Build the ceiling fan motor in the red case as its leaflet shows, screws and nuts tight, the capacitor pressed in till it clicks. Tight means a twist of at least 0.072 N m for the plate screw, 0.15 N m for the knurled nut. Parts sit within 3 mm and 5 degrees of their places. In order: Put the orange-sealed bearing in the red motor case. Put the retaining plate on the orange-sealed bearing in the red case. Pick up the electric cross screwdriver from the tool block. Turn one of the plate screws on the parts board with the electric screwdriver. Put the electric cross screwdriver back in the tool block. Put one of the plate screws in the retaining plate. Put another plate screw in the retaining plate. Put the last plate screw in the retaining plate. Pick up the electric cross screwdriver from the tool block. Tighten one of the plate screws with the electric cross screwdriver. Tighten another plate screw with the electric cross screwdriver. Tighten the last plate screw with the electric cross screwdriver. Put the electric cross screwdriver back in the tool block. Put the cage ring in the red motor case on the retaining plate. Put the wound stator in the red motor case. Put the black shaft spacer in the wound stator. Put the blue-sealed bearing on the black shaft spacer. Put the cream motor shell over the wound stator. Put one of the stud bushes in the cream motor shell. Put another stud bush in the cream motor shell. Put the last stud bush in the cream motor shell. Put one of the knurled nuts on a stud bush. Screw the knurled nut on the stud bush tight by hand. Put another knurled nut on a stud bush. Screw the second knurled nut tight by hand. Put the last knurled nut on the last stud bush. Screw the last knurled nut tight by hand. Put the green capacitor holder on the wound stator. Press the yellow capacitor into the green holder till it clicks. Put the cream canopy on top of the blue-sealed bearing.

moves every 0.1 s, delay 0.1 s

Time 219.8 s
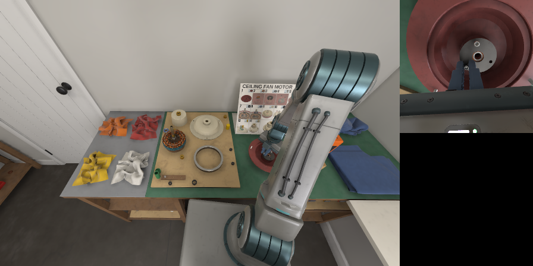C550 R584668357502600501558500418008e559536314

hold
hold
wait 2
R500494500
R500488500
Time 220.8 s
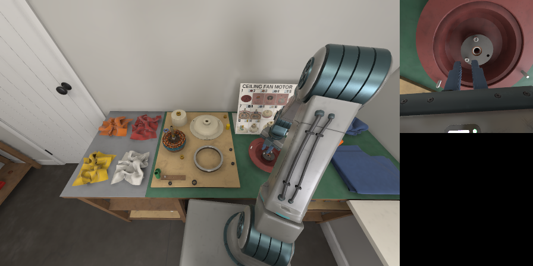C550 R583659357502600501558500418017e556532309

R467479493
R459491491
R456498489
R455500488
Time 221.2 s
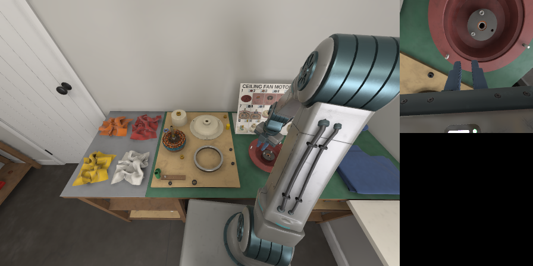C550 R571650354502600501558500418017e548526299

R455501489
R454502490
R454501491
R454500490
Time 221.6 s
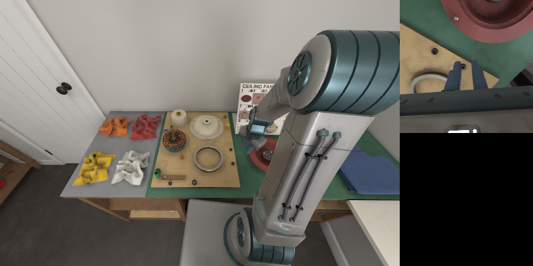C550 R551650350502600501558500418017e541523295

R455501490
R456503491
R456503490
R455502488
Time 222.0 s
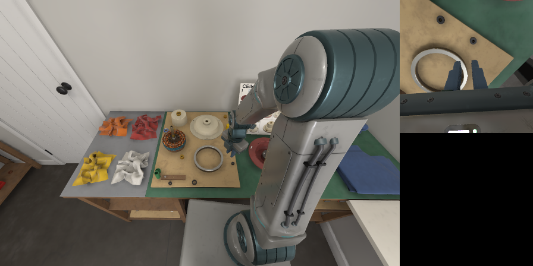C550 R532651346502600501558499418017e534523292

R455501487
R456501487
R456501487
R456501488
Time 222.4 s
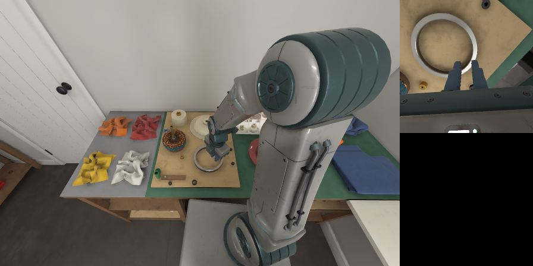C550 R513652340502600501558499418017e528522290

R455501489
R455501490
R455501490
R454501490
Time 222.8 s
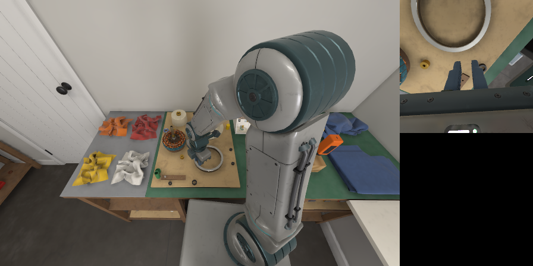C550 R494652336502600501558499418017e521523290

R454502490
R454502490
R455503489
R456505488
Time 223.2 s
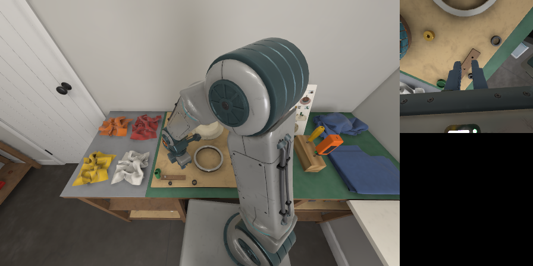C550 R474653331502600501558499418017e512526291

R459513489
R465521491
R479528496
R492530499
